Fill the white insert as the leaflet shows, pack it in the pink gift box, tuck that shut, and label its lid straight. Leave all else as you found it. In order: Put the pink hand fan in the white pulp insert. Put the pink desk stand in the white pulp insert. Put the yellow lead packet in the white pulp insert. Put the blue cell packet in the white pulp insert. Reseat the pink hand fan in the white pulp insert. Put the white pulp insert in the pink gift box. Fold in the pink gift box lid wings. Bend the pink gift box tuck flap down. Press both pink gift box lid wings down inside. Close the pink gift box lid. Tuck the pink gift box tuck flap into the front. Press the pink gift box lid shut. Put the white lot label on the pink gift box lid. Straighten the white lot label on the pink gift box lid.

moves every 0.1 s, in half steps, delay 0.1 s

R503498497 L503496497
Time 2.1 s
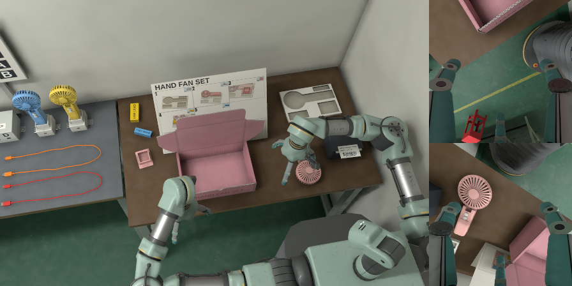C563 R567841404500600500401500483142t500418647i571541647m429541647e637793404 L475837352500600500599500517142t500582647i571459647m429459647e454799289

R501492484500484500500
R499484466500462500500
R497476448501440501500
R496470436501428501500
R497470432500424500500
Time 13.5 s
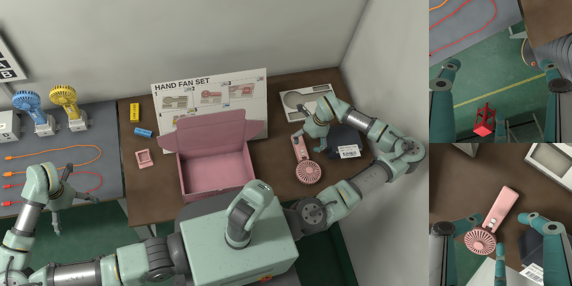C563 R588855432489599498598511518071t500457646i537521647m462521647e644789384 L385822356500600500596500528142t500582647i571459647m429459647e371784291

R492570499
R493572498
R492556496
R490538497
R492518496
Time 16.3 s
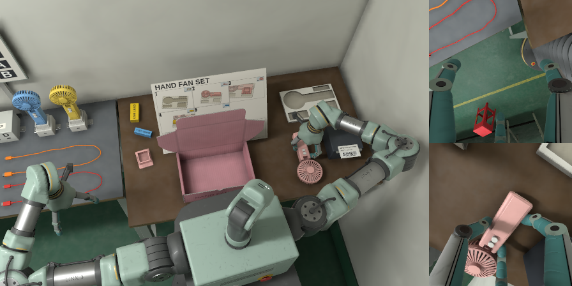C563 R586867432489599498598511517062t500475652i538526646m461526646e642791387 L385822356500600500596500528142t500582647i571459647m429459647e371784291

R523424555500542500500
R535448584500562500500
R542470603500576500500
R546482613500582500500
R548484616500586500500
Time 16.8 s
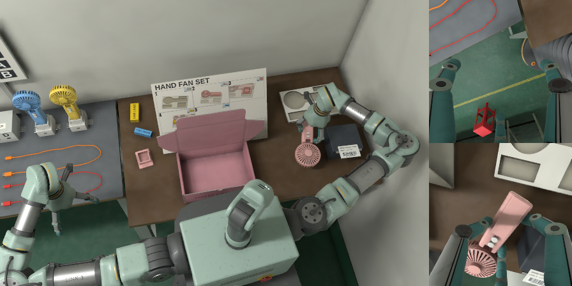C563 R591856446489599502598511483062t500475651i538526646m461526646e641788389 L385822356500600500596500528142t500582647i571459647m429459647e371784291

R548486616500586500500e456490555
R548484616500586500500
R548484616502586499500
R548484616502586499500
R547484614502586499500
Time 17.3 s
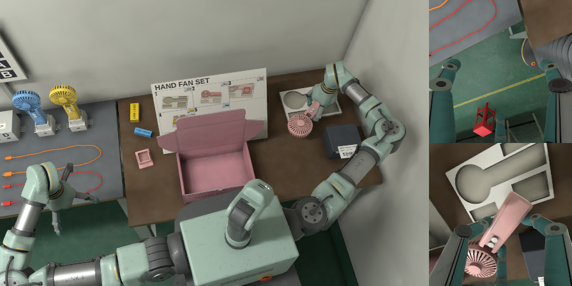C563 R600853471492599507571511431062t500475651i538526646m461526646e632787400 L385822356500600500596500528142t500582647i571459647m429459647e371785291

R544486607502582499500
R540488602502576499500
R533506582502562499500
R523534558502544499500
R514546532502528499500
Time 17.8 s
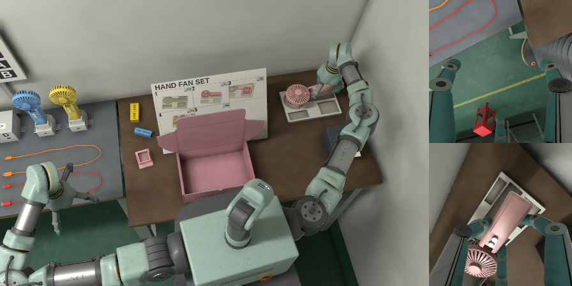C563 R609853492497599510527510404062t500475651i538526646m461526646e616788414 L385822356500600500596500528142t500582647i571459647m429459647e371785291

R508536514
hold
R502504499
hold
hold
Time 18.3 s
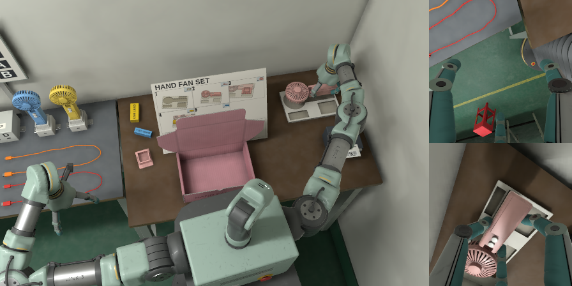C563 R610858495498599511518511402062t500475651i538526646m461526646e609792418 L386821356500600500596500528142t500582647i571459647m429459647e371785291

hold
hold
R499496496
R496494495
hold
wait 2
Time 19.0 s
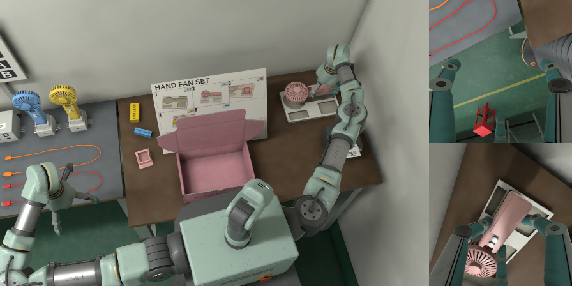C563 R609858495498599511518511402062t500475651i538526646m461526646e609792418 L385822356500600500596500528142t500582647i571459647m429459647e371785291

R499496496500500503500
hold
R499500496
R501516494499500506500
R500532493500502507500
R501538492
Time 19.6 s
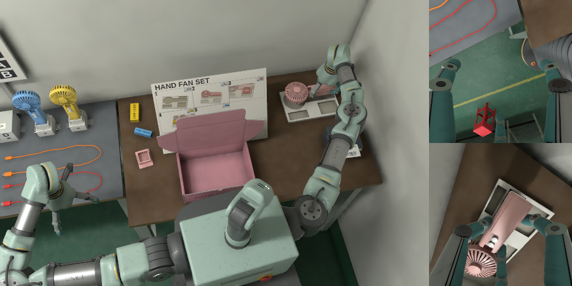C563 R609859495497599510518511402062t500475651i538526646m461526646e609793418 L385822356500600500596500528142t500582647i571459647m429459647e371785291

R501532494
R501524494500502503500
R499518496
R499518496
R500518497
